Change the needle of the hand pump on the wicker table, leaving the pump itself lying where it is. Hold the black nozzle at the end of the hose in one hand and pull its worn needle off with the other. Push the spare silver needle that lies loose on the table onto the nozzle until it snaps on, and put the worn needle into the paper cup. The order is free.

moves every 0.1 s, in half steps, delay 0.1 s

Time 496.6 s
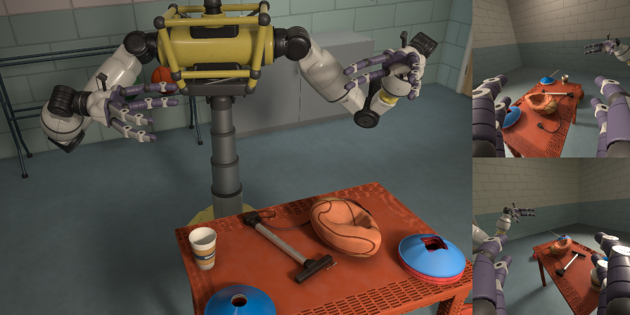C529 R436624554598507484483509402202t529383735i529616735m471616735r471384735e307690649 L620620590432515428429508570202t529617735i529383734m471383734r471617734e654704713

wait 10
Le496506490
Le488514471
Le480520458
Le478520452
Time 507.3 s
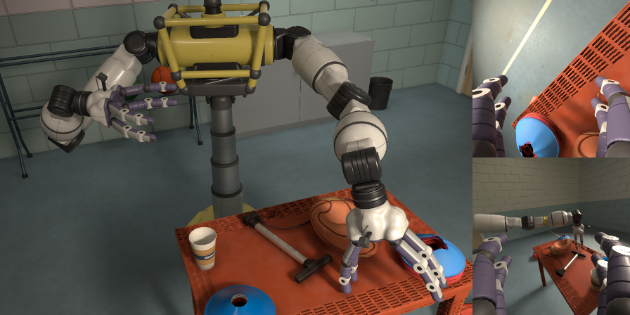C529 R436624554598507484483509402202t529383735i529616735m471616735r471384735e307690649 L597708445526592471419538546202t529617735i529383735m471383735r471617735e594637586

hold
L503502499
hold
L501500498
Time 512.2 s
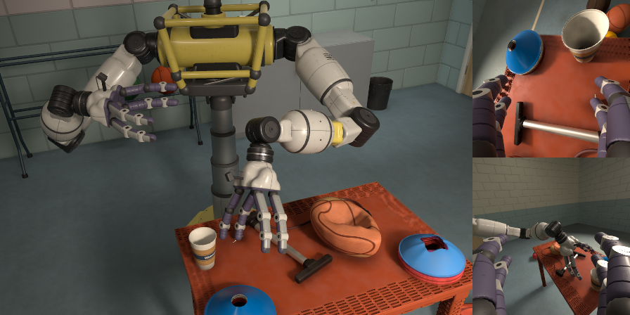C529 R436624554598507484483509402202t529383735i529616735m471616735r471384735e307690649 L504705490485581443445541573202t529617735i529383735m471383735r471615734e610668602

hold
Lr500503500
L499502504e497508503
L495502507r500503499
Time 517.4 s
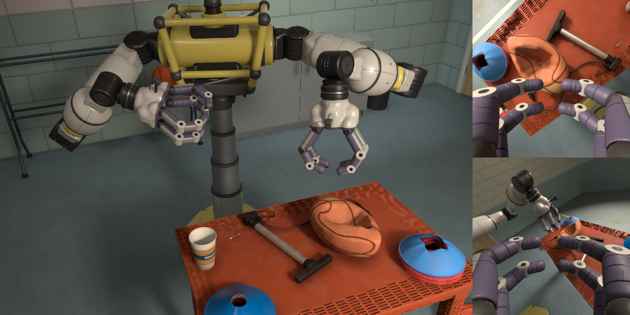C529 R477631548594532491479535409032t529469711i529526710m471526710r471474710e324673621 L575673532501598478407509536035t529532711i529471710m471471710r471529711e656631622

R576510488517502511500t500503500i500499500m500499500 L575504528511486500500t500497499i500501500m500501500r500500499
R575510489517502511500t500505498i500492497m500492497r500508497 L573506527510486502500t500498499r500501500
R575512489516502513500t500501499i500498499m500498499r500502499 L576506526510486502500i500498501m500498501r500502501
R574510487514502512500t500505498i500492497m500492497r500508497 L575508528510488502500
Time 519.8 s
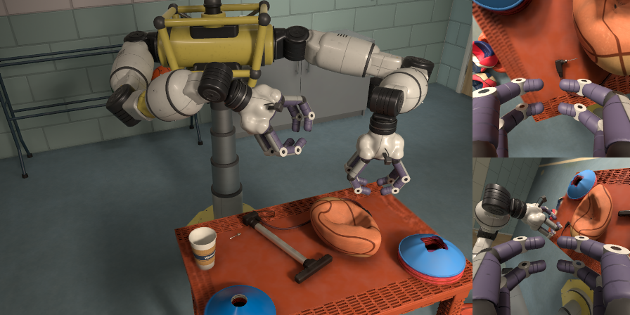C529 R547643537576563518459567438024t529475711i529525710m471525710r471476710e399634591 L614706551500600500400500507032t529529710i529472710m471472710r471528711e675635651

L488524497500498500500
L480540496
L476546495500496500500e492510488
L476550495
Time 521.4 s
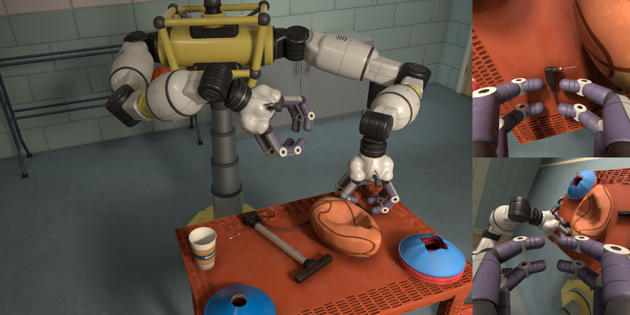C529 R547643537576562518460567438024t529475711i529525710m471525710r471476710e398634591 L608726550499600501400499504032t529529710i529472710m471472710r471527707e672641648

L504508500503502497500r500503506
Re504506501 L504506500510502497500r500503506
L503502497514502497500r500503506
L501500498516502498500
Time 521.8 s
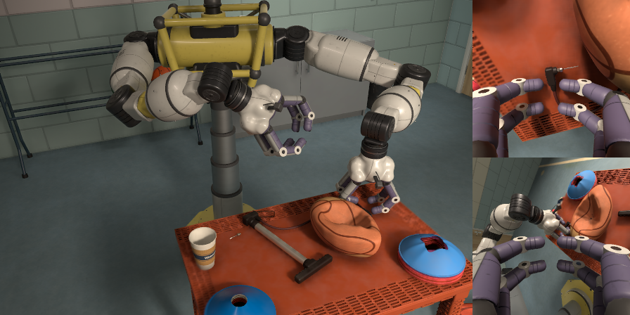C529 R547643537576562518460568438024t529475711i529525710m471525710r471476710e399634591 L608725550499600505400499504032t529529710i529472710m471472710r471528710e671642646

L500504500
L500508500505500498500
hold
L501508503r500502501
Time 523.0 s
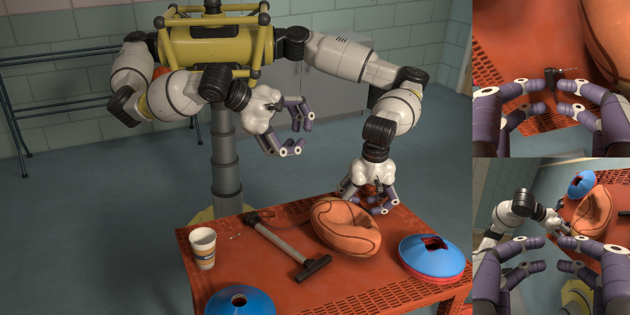C529 R547643537576562518460568438024t529475711i529525710m471525710r471476710e399635591 L608725550500599512400500505020t529523710i529477710m471478710r471525710e668643642

Lt500497501i500504501m500505500
Lt500497501i500504501m500505500
Lt500502500i500499500m500505500
Li500499500m500505500
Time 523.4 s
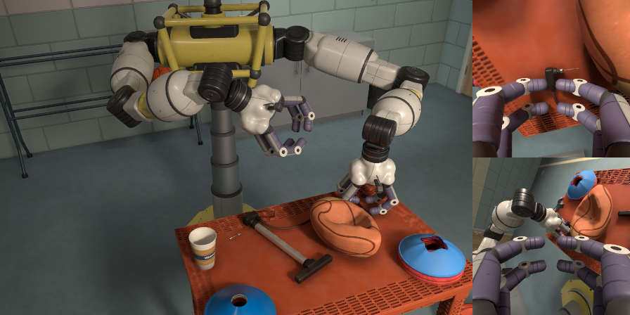C529 R547643537576562518459567438024t529475711i529525710m471525710r471476710e399635591 L608725550500599511400500505015t529520710i529480710m471484710r471525710e668643642

Lm500505500
Lm500505500
Lt500501501m500505500
Lm500505500
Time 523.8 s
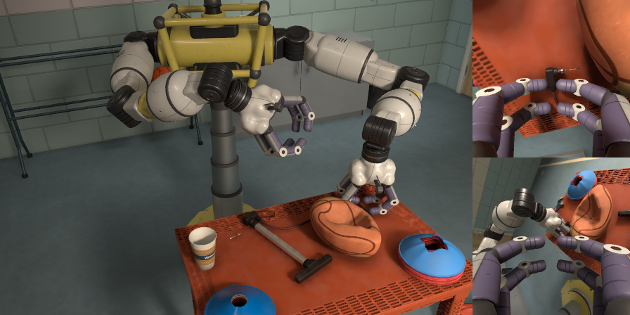C529 R547643537576562518459567438024t529475711i529525710m471525710r471476710e399635591 L608725550500599512400500505017t529522709i529480709m471489710r471525710e668643642

Lm500505500
Lt500496499i500505498m500505497r500494498
Lt500488495i500517492m500516489r500482491
Lt500480490i500528484m500525481r500471484
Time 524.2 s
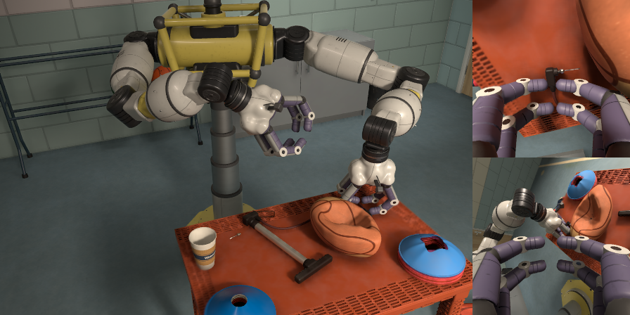C529 R547643537576562518459567438024t529475711i529525710m471525710r471476710e399635591 L608725550500599512400500505014t529521709i529481709m471495709r471523709e668643642

L502500501t500479488i500530481m500525481r500472483
L501490503t500480489i500531482m500524483r500474485
L499476502500502500500t500480489
L497456501496506500500i500531481
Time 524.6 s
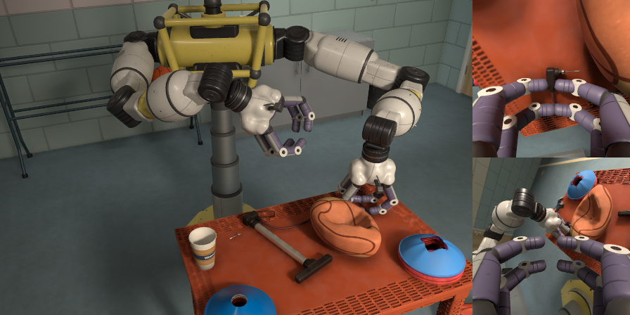C529 R547644537576562518459568438024t529475711i529525710m471525710r471476710e399635591 L608725550500599512400500505010t529518709i529482709m471499706r471517706e668643642

L497440501488512502500t500480488
L497428503482520501500
L492424503478524502500
L487428501475526503500
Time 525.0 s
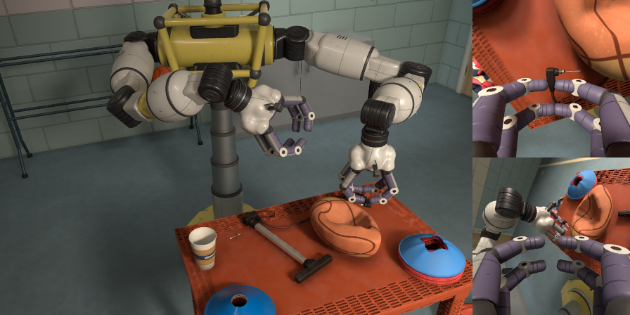C529 R547643537576562518460568438024t529475711i529525710m471525710r471476710e399635591 L608712550501600502401501516010t529518709i529482710m471499706r471518706e671639645

L483440500477526504500
L477454497477528504500
L473462493476528505500
L468468494474528505500
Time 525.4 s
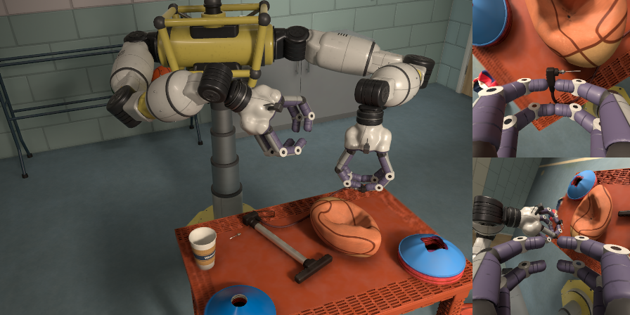C529 R547644537576562518460568438024t529475711i529525710m471525710r471476710e399635591 L603700549498599484406504534010t529518709i529482710m471499706r471518706e677633653

L467472491474526505500
L465474490474526505500
L466472488474528505500
R501506503 L467472491476528505500
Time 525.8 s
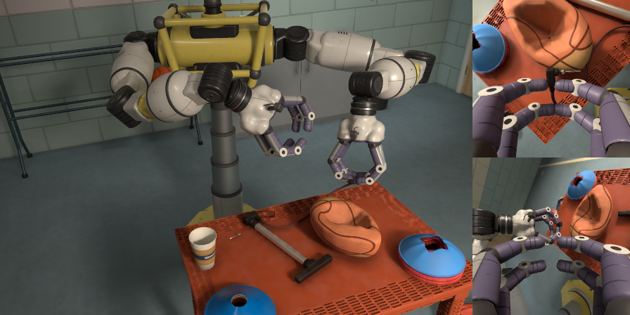C529 R547644537576562518460568438024t529475711i529525710m471525710r471476710e399635591 L596694546492594468414510550010t529518709i529482710m471499706r471518706e680631660

R504514506 L465474490474528507500
R504526510 L468474489474526507500
R505534515 L468474489474528507500
R507546520 L468474489474528505500
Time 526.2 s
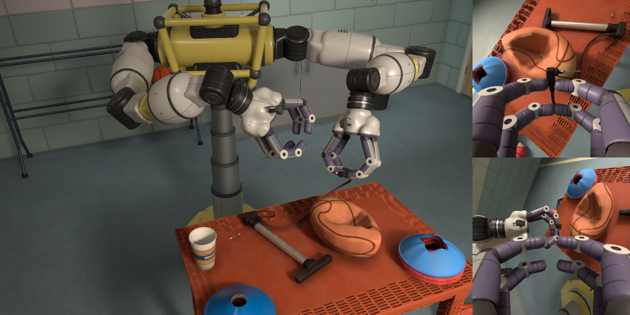C529 R548647539576563518459567438024t529475711i529525710m471525710r471476710e398636592 L589688544483587454425519563010t529518709i529482710m471499706r471518706e683628667

R508554523 L466474488474528505500
R507556525 L468474489474526507500
R505556524498500499500 L468476487474528507500
R507548520 L470478488474526505500
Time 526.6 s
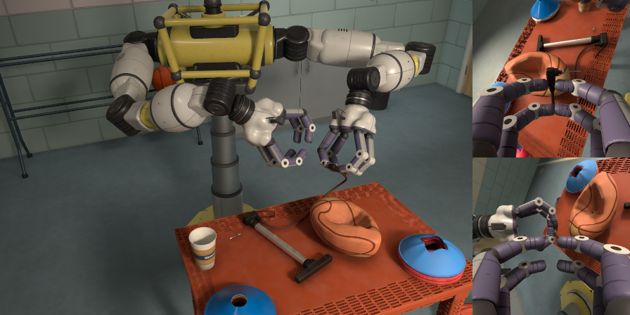C529 R550658543576563518459567438024t529475711i529525710m471525710r471476710e396644593 L581682541471578444438529573010t529518709i529482710m471499706r471518706e685626673

R506538517 L474478490476524505500
R504526510 L481484493483518504500
R503518508 L489490496490510504500
R501510503 L495496496495504502500
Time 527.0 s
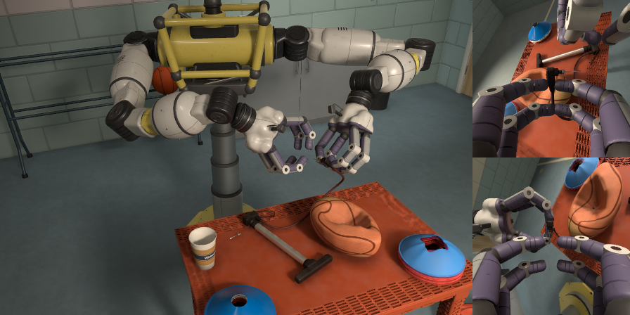C529 R551665546576562517460567438024t529475711i529525710m471525710r471476710e394650594 L576677539461569439449539576010t529518709i529482710m471499706r471518706e687624678

L498500499497502501500
hold
L500502500499500502500
hold
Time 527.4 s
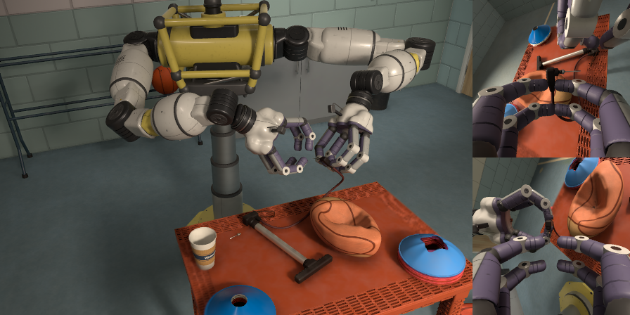C529 R551666547576562518460567438024t529475711i529525710m471525710r471476710e394651595 L575677539460568438449540576010t529518709i529482710m471499706r471518706e687623679

hold
hold
hold
Re490482494
Re479460487
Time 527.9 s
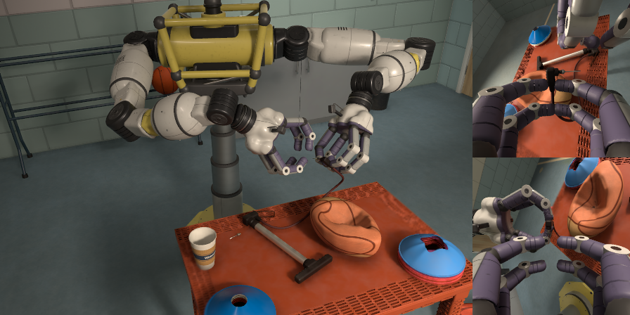C529 R551666547576562518460567438024t529475711i529525710m471525710r471476710e394651595 L575677538460567438449540576010t529518709i529482710m471499706r471518706e687623680

R500498500e474448485
Re474444485
Re475446488
Re478446489
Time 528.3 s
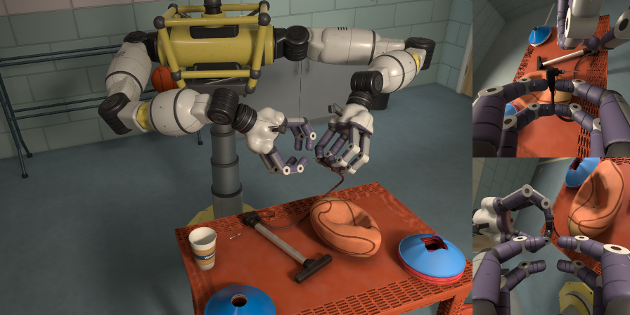C529 R551666547576563517459567438024t529475711i529525710m471525710r471476710e390641592 L575677539460567438449540576010t529518709i529482710m471499706r471518706e687623680

Re482446491
R500494496e492454493
R504486489e506470496
R509480484e519478497
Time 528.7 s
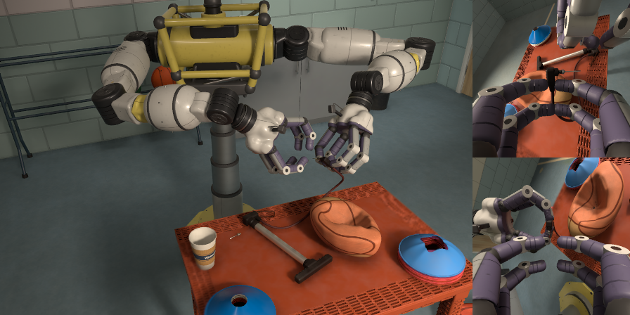C529 R551665546576562517460567438024t529475711i529525710m471525710r471476710e386631590 L575677539460567438449540576010t529518709i529482710m471499706r471518706e687623680

R512476481e525478497
R513472479
R514468476500500500500
R518466473
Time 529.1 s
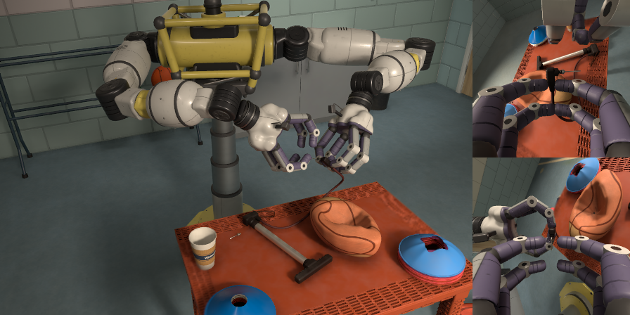C529 R554660542576562518460567438024t529475711i529525710m471525710r471476710e391627590 L576677539460567438449540576010t529518709i529482710m471499706r471518706e687623680

R519466473
R518464471
R518464473
R518466473
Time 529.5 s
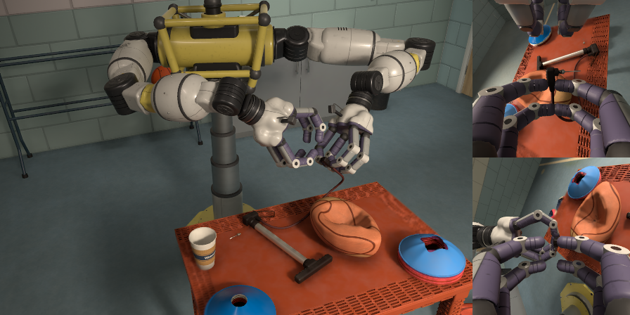C529 R557653536576562519460568438024t529475711i529525710m471525710r471476710e399622590 L576677539460567438449540576010t529518709i529482710m471499706r471518706e687623680

R518466473499502502500
R518466473
R518464473
R519464473
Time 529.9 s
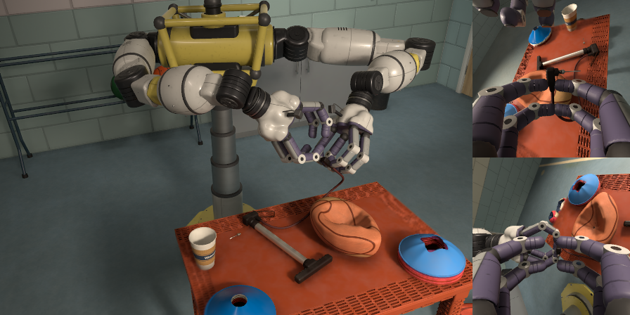C529 R561645531576562519460568438024t529475711i529525710m471525710r471476710e409616591 L575677538460567438449540576010t529518709i529482710m471499706r471518706e687623680

R518466471
R517470474
R510480485
R505492493
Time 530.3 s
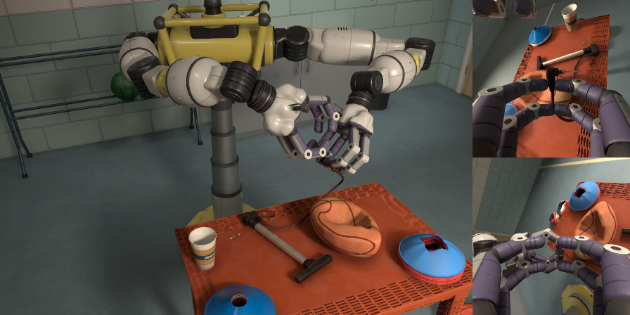C529 R564639526576562519460568438024t529475711i529525710m471525710r471476710e420609594 L575677538460567438449540576010t529518709i529482710m471499706r471518706e687623680

hold
R498502499500500500500
R500500500
hold
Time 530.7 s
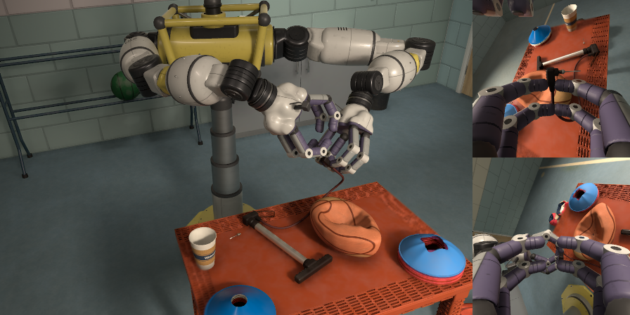C529 R564638525576563519460567438024t529475711i529525710m471525710r471476710e422608595 L575677538460567438449540576010t529518709i529482710m471499706r471518706e687623680

hold
R492512510
R478524521
R461542538504498501500
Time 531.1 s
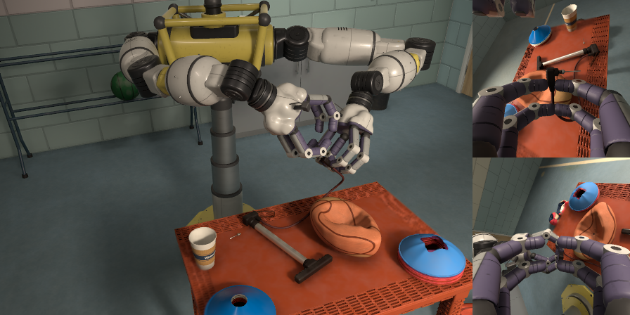C529 R563640527575563519459567438024t529475711i529525710m471525710r471476710e421608594 L576677539459567438449540576010t529518709i529482710m471499706r471518706e687623680

R447552550506498502500
R439566561506496502500
R440570564506494502500
R462572558506494502500
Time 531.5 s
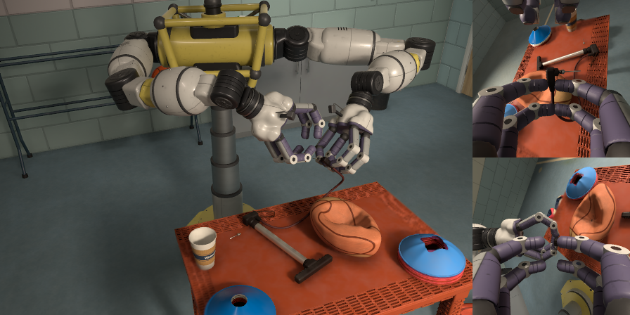C529 R553651537574564519458567439024t529475711i529525710m471525710r471476710e401618590 L575677538459567438449540576010t529518709i529482710m471499706r471518706e687623680

R495570550506494502500
R525560534
R540552525
R543540517
